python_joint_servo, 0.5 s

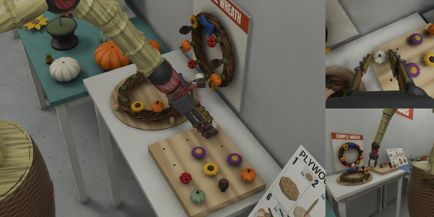R joints -16 22 49 79 85 -15 117, 719 122 32, 55 -11 -83, -18 -98 1, 57. Torso joints 261. Base. Camera 399 -929 1151, 12 71 -69, 98 -19 -3
arm.servo_j([-0.274, 0.383, 0.853, 1.380, 1.475, -0.254, 2.050])
arm.gripper.move(0.057)
torso.move(0.261)
base.move(0.000, 0.000, 0.000)

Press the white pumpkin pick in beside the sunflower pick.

arm.servo_j([-0.274, 0.385, 0.849, 1.383, 1.479, -0.255, 2.046])
arm.gripper.move(0.013)
